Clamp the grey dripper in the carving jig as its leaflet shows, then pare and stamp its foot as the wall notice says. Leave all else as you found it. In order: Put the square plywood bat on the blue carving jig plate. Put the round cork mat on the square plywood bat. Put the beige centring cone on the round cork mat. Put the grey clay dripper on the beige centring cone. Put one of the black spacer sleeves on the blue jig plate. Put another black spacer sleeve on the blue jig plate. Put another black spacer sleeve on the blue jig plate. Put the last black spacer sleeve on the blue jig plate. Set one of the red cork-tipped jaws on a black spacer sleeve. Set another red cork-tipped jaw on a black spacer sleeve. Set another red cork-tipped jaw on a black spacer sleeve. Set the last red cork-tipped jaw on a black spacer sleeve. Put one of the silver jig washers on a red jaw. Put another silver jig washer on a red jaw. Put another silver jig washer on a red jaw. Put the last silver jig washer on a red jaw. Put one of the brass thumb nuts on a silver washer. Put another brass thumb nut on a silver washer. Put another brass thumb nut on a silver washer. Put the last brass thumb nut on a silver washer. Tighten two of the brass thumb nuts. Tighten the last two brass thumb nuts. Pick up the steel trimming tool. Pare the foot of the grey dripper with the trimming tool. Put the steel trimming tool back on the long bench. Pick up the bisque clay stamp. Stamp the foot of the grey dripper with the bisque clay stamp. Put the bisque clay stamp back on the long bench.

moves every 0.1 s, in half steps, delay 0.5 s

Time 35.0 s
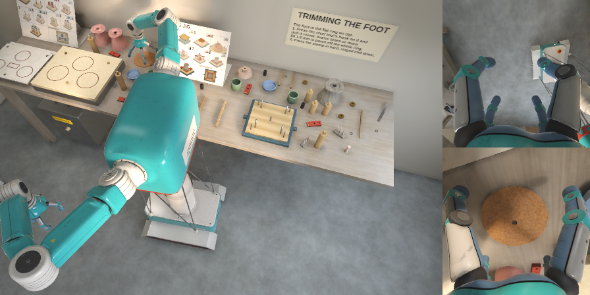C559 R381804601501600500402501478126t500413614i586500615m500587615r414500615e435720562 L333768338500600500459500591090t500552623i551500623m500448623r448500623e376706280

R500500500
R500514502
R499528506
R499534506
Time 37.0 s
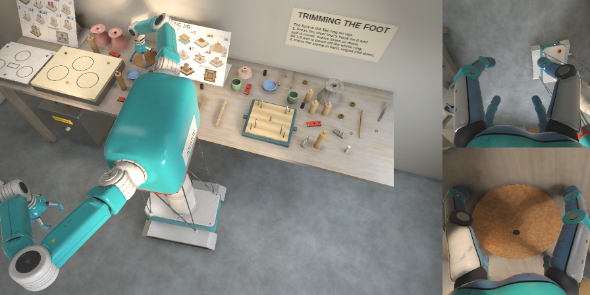C559 R381814603501600500402501478126t500413614i586500615m500587615r414500615e431727562 L333768338500600500459500591090t500552623i551500623m500448623r448500623e376706280

R502502498500500500500t500499500
Rt500494497m500502499
Rt500499499i501500500m500499500r499500500
Rt500504501i494500502m500494502r506500502
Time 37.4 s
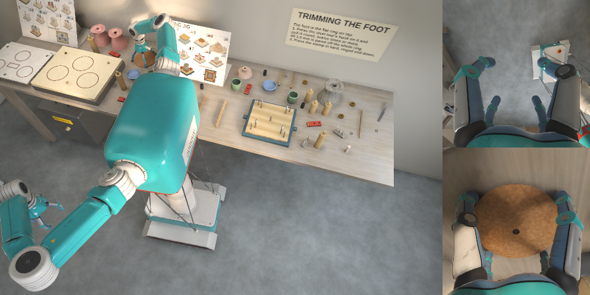C559 R381813603500600500402500478126t500424621i576500621m500575621r424500621e431727562 L333768338500600500459500591090t500552623i551500623m500448623r448500623e376706280

Rt500509504i490500504m500489504r510500504
hold
Rt500509504i486500505m500486505r514500505
Rm500487505
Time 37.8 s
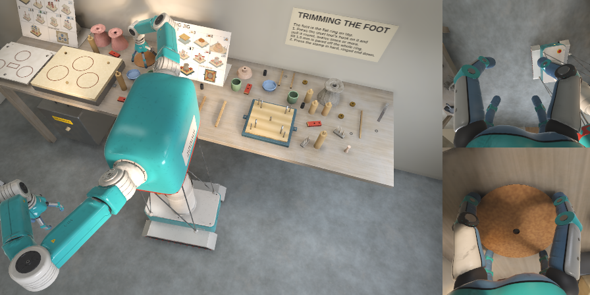C559 R381813603500600500402500478126t500422620i575500621m500575621r425500622e431727562 L333768338500600500459500591090t500552623i551500623m500448623r448500623e376706280

Rr513500504
Ri488500504m500488504r512500504
R502502500t500507503i489500504m500489504r511500504
hold
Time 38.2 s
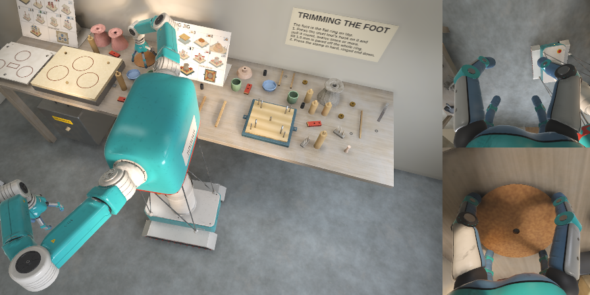C559 R381813603500600500402500478126t500426622i574500622m500574622r426500622e431727562 L333768338500600500459500591090t500552623i551500623m500448623r448500623e376706280

R500500500m500490504r510500504
R500496500i490500504m500490503r510500503
R502492500t500506502
R502486500
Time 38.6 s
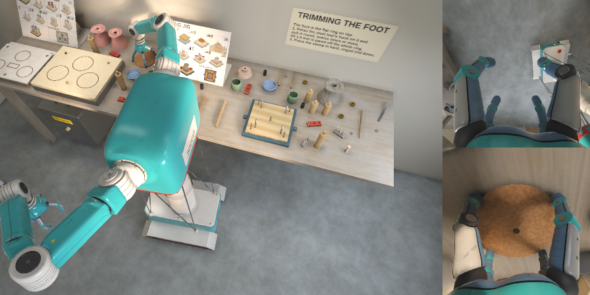C559 R381813603500600500402500478126t500426622i574500622m500573623r427500623e431727562 L333768338500600500459500591090t500552623i551500623m500448623r448500623e376706280

R500482498
R500482498t500505501
R500482500t500503501i496500501m500496501r503500501
R502480500r502500500
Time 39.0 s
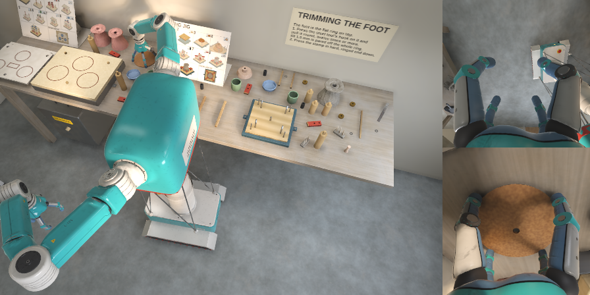C559 R381813603500600500402500478126t500426623i574500623m500573623r427500623e432726562 L333768338500600500459500591090t500552623i551500623m500448623r448500623e376706280

Rt500498499i505500498m500504498r496500498
Rt500502500i499500500m500498500r502500500
R500498500t500499499i504500499m500504499r496500499
Rt500498498i503500497m500505498r496500498
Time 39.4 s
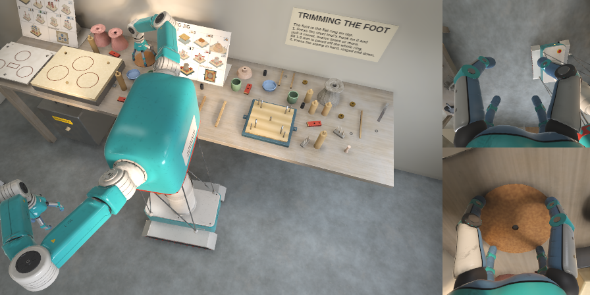C559 R381810602500600500402500478119t500432625i565500626m500565625r436500626e432725562 L333768338500600500459500591090t500552623i551500623m500448623r448500623e376706280

Rt500497498i504500497r495500498
Rt500498499i503500498
Rt500499500r498500499
Rt500491498i510500497m500509497r490500497
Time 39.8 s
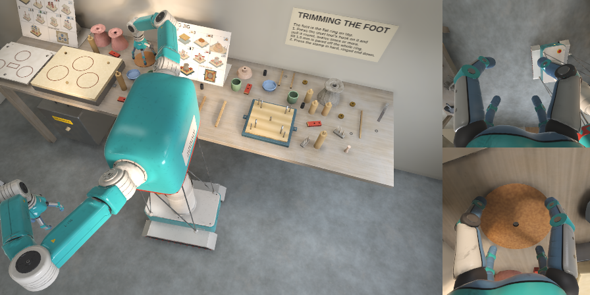C559 R381808603500600500402500478118t500433625i566500625m500565625r435500625e433723562 L333768338500600500459500591090t500552623i551500623m500448623r448500623e376706280

Rt500484492i517500491m500517491r482500491
Rt500484492
Rt500489493
Rt500495497i505500497m500505497
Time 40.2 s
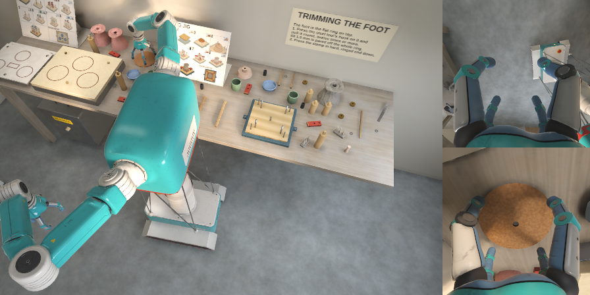C559 R381808603500600500402500478124t500431623i568500623m500569623r432500623e433723562 L333768338500600500459500591090t500552623i551500623m500448623r448500623e376706280

Rt500499499
hold
hold
hold
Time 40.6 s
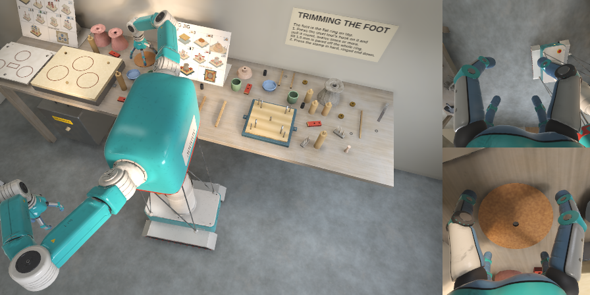C559 R381808603500600500402500478126t500418617i582500618m500581618r418500618e433723562 L333768338500600500459500591090t500552623i551500623m500448623r448500623e376706280

hold
hold
R502482500
R502470500
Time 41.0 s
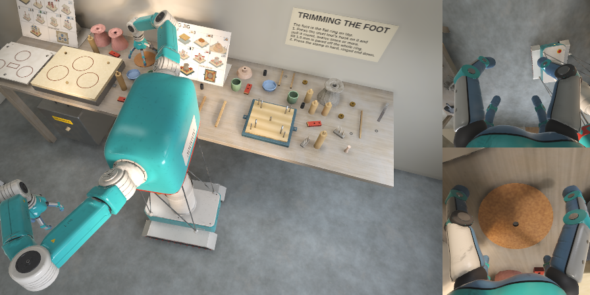C559 R381808603500600500402500478126t500413614i587500614m500586614r414500614e433723562 L333768338500600500459500591090t500552623i551500623m500448623r448500623e376706280

R500474500
hold
hold
hold
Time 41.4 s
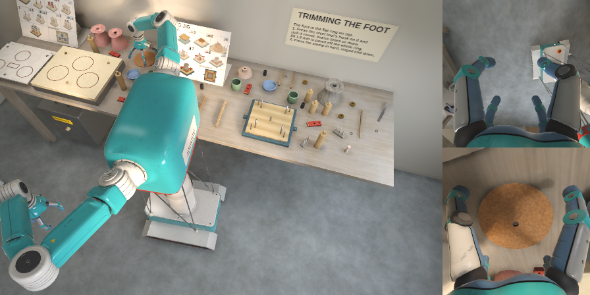C559 R381808603500600500402500478126t500413614i587500614m500586614r413500614e433723562 L333768338500600500459500591090t500552623i551500623m500448623r448500623e376706280

hold
R502514498
R502530498
R502534500
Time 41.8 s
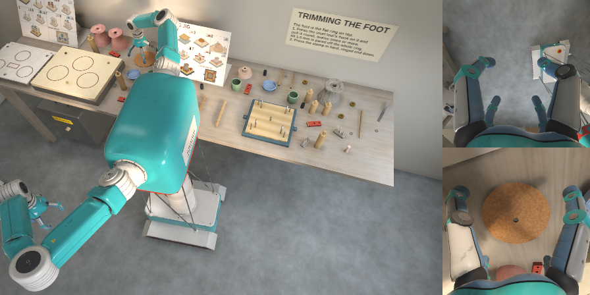C559 R381804603500600500402500478126t500413614i587500614m500586614r413500614e434721562 L333768338500600500459500591090t500552623i551500623m500448623r448500623e376706280

R502530500
R502526500
R502522500
R500514500
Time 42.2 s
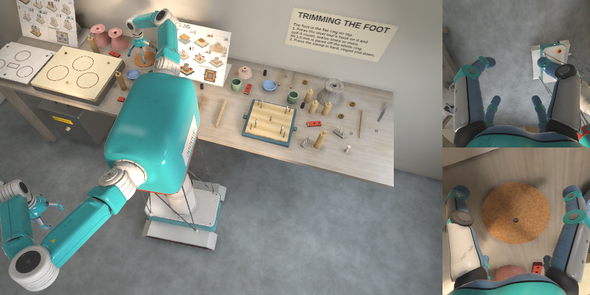C559 R381805603500600500402500478126t500413614i587500614m500586614r413500614e434722562 L333768338500600500459500591090t500552623i551500623m500448623r448500623e376706280

hold
hold
hold
Rt500509506i491500506m500491506r508500506
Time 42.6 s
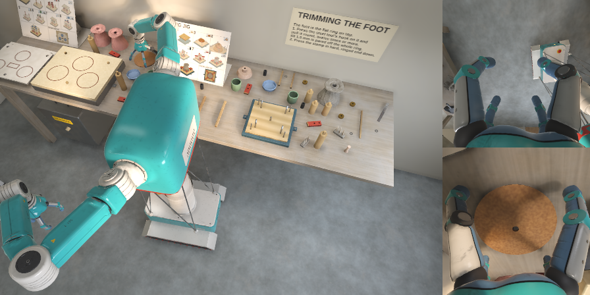C559 R381813603500600500402500478126t500413614i587500614m500586614r413500614e432727562 L333768338500600500459500591090t500552623i551500623m500448623r448500623e376706280

Rt500513508i488500508m500488508r512500508
Rt500513508i488500508m500488508r512500508
Rt500511504i488500505m500488505r513500505
Ri492500503m500493503r508500503
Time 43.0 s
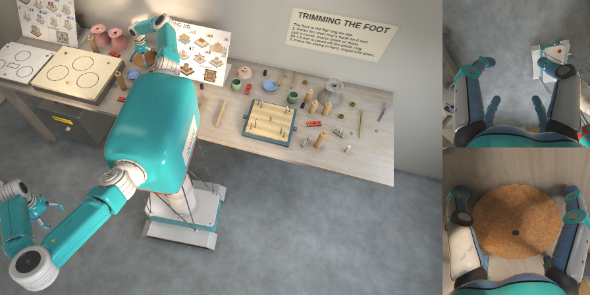C559 R381814603500600500402500478126t500413614i587500614m500586614r413500614e431727562 L333768338500600500459500591090t500552623i551500623m500448623r448500623e376706280

Rt500503501i495500502r504500502
Rt500499500i491500503m500491503r508500503
Rt500502501i487500505m500487505r512500505
Rt500503501
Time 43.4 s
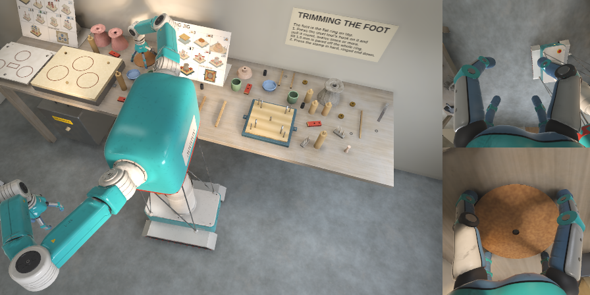C559 R381813603500600500402500478126t500423621i579500620m500579620r421500620e431727562 L333768338500600500459500591090t500552623i551500623m500448623r448500623e376706280

Rt500505501m500489504
Rt500505502i489500504
hold
hold
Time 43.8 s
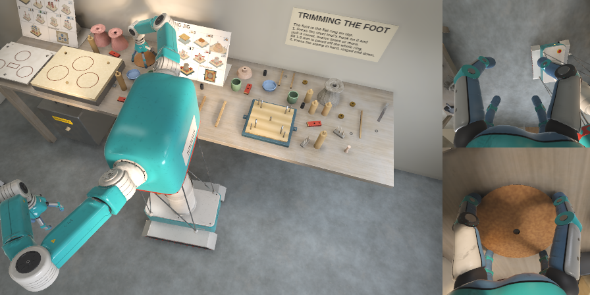C559 R381813603500600500402500478126t500425622i575500622m500574622r426500622e431727562 L333768338500600500459500591090t500552623i551500623m500448623r448500623e376706280

R502502498t500504502m500491504r510499504
R502500498t500503501i490499504m500491503r509499503
Ri491499503m500492503r509499503
R502498500i491499503r509499503
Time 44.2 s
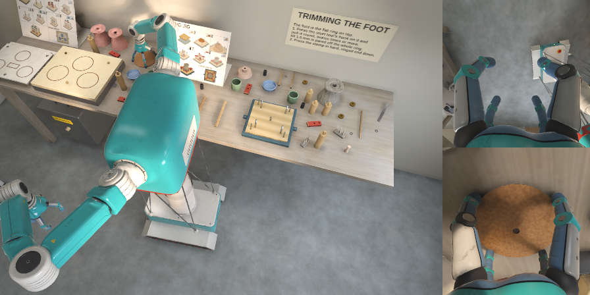C559 R381813603500600500402500478126t500426621i574500622m500573623r426500623e432727562 L333768338500600500459500591090t500552623i551500623m500448623r448500623e376706280

R502492500i492499503r508499503
R502486500i492499503m500493502r508499502
R502480500i492499503r508499502
R502480498i492499503r507499502
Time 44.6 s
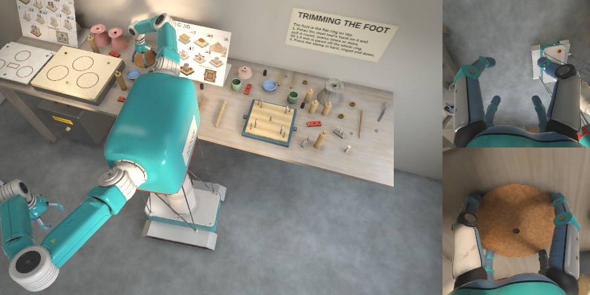C559 R381813603500600500402500478126t500426622i574500623m500573623r426500623e432727562 L333768338500600500459500591090t500552623i551500623m500448623r448500623e376706280

R500480498i492499503r507499503
R500482500i492498503r508498503
R502486500i493498503r508498503
Ri493498503r508498503
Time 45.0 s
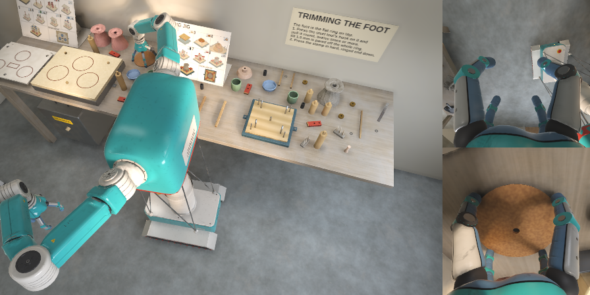C559 R381812603500600500402500478126t500426622i574500622m500573623r427500623e432726562 L333768338500600500459500591090t500552623i551500623m500448623r448500623e376706280

Ri493498503m499494503r508498503
R500498500i492498503r508498503
R500494500i493498503r508498503
R500474500i493498502r508498502
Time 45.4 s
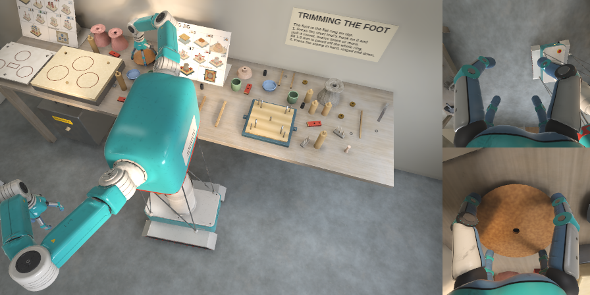C559 R381808603500600500402500478126t500426622i574500623m500573622r426500623e433724562 L333768338500600500459500591090t500552623i551500623m500448623r448500623e376706280

R500450500i493498503r508498503
R502420500t500504502i490500501m500489501r509500501
R500398498i492500501
R498384489t500502501i504500499m500504499r496500499
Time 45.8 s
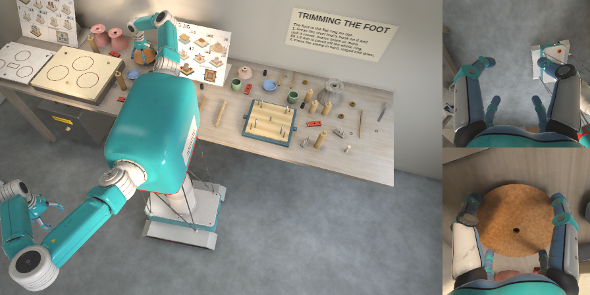C559 R381808602500600500402500478126t500426622i574500623m500574623r427500623e433723562 L333768338500600500459500591090t500552623i551500623m500448623r448500623e376706280

R493386474t500506501i501500500m500501500r501500500
R483406442t500500499i506500498m500507498r493500498
R481442433
R490476459
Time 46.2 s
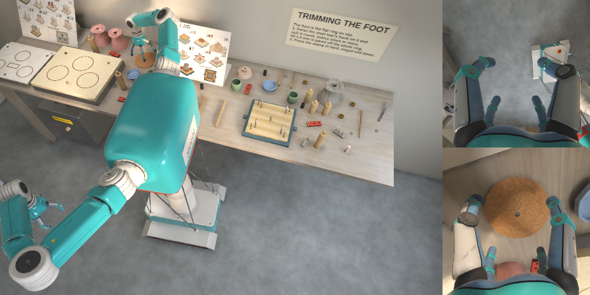C559 R381798603500600500402500478124t500429623i567500625m500567625r435500625e436718562 L333768338500600500459500591090t500552623i551500623m500448623r448500623e376706280

R498494489i502500499
hold
R500498500
Rt500499500i502500500m500501500r499500500
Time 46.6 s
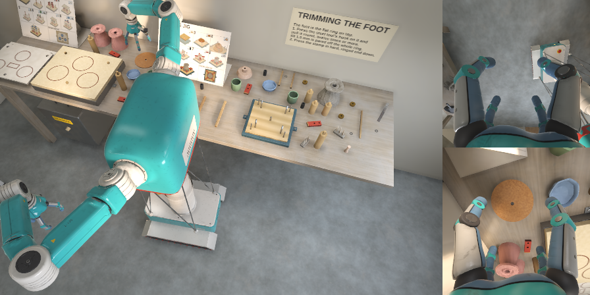C559 R379775596500600500402500478118t500434624i566500625m500565625r436500625e441708561 L333768338500600500459500591090t500552623i551500623m500448623r448500623e376706280

R504510503t500490496i510500496m500510496r490500496
R506528509t500484492i517500491m500518491r483500491
R510544512t500485492m500516491
R509552514
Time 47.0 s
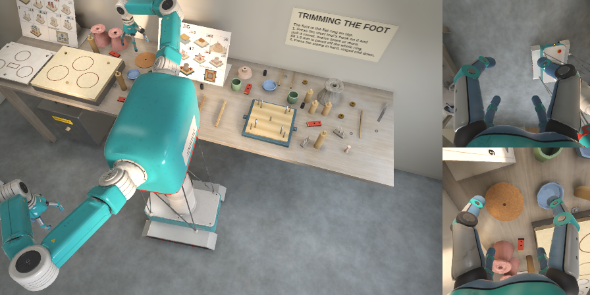C559 R377772591500600500402500478124t500431623i569500624m500569624r431500623e442706561 L333768338500600500459500591090t500552623i551500623m500448623r448500623e376706280

R509556516i505500497r495500497
R509556516t500498499
R511554515
R511552515
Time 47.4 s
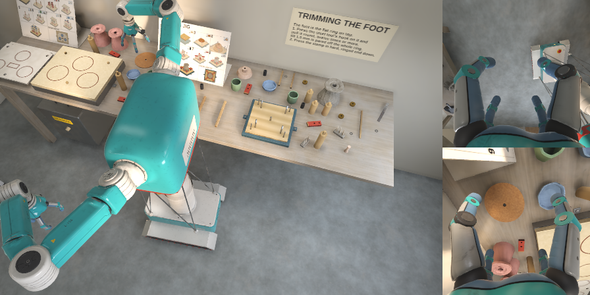C559 R378775592500600500402500478126t500423620i576500621m500576621r424500621e442707561 L333768338500600500459500591090t500552623i551500623m500448623r448500623e376706280

R509554516
R509554516
R507550514
R508542512
